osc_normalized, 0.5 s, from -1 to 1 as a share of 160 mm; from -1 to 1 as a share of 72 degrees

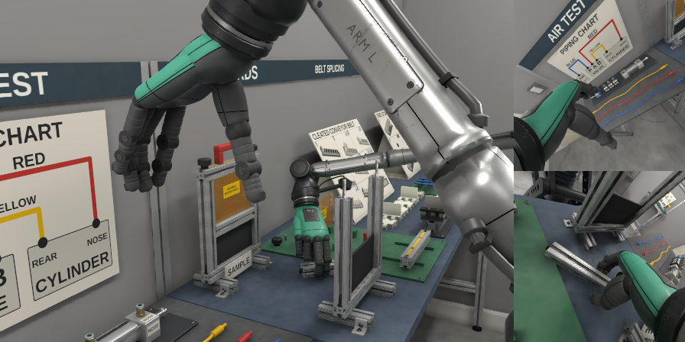R 537 -146 11, 0 0 -100, -61 79 0, 40, tips 15 20 124, 24 74 125, 6 75 125, -10 40 66, -21 39 60. L 381 460 359, 0 0 -100, -100 0 0, 96, tips 15 12 123, 21 -106 124, 4 -106 125, -13 -107 122, -28 -104 102. Base. Camera 105 806 465, 51 -83 -21, -85 -52 -2

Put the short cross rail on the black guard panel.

[-0.079, 0.005, 0.001, -0.043, 0.001, 0.020, 0.18, 0.000, 0.000, 0.000, 0.000, 0.000, 0.000, 0.000, 0.000, 0.000, 0.000, 0.000, 0.000, 0.000, 0.000, 0.000, 0.000, 0.000, 0.000, 0.000, 0.000, 0.000, -1.00, 0.000, 0.000, 0.000, 0.000, 0.000, 0.000, 0.000, 0.000, 0.000, 0.000, 0.000, 0.000, 0.000, 0.000, 0.000, 0.000, 0.000, 0.000]
